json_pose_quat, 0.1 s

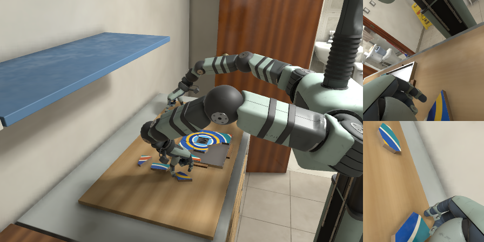R 597 -497 36, 0 0 -100, 92 39 0, 55, tips 12 -7 104, 13 86 105, 5 37 62, -8 34 55. L 482 21 45, 0 0 -100, 81 58 0, 32, tips 12 -8 105, 12 -70 105, 5 -37 63, -8 -34 56. Base. Camera 370 782 639, 13 -88 -46, -99 -15 0
{"right": {"position": [0.597, -0.497, 0.036], "rotation": [0.000, -0.553, -0.833, 0.000], "gripper": 0.055, "thumb": [0.012, -0.007, 0.104], "index": [0.013, 0.086, 0.105], "middle": [0.005, 0.037, 0.062], "ring": [-0.008, 0.034, 0.055]}, "left": {"position": [0.482, 0.021, 0.045], "rotation": [0.001, -0.456, -0.890, -0.001], "gripper": 0.032, "thumb": [0.012, -0.008, 0.105], "index": [0.012, -0.070, 0.105], "middle": [0.005, -0.037, 0.063], "ring": [-0.008, -0.034, 0.056]}, "base": [0.000, 0.000, 0.000]}

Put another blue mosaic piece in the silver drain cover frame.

{"right": {"position": [0.598, -0.497, 0.029], "gripper": 0.044, "thumb": [0.012, 0.003, 0.104], "index": [0.013, 0.078, 0.105]}, "left": {"position": [0.483, 0.021, 0.045], "index": [0.013, -0.070, 0.105], "middle": [0.005, -0.036, 0.063]}}
